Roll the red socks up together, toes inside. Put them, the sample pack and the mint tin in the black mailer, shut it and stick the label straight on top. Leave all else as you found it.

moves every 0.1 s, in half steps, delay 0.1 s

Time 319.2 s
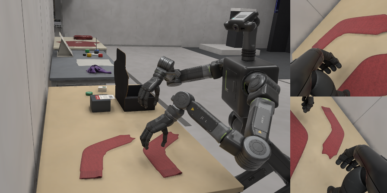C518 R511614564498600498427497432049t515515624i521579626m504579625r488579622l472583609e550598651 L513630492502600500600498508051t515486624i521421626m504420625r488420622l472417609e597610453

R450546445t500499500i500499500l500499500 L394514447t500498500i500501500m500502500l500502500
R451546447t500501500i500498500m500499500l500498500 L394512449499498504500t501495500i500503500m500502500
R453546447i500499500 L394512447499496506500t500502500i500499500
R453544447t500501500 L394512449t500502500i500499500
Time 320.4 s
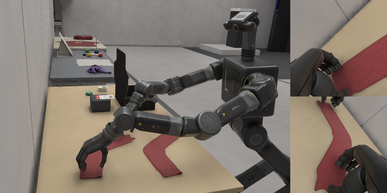C518 R486638537498600498426497432046t515516624i521577626m504577625r488578622l472580609e548600619 L459638464498600501599502514048t515484624i521422625m504422625r488421622l472419609e562596478

R500498500
hold
R502498502
L502496502498500500500
hold
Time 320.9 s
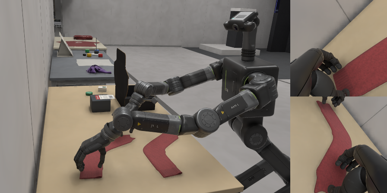C518 R486638536497600498426496432046t515516624i521577626m504577625r488578622l472580609e548600619 L459638464497600500599503514048t515484624i521422625m504422625r488421622l472419609e562595478

R502500502 L503498504
R502502502 L503502504
R502506502 L503506504
R502508502 L502508502
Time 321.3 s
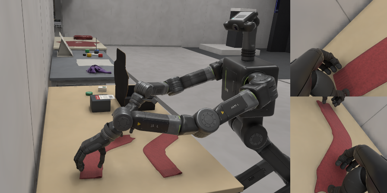C518 R486638536497600498426496433046t515516624i521577626m504577625r488578622l472580609e548601619 L459638464497600500599503514048t515484624i521422625m504422625r488421622l472419609e562596478

R502510502 L502508502
R502510502 L502508502
R502508502 L503508504
R502508502 L503508504
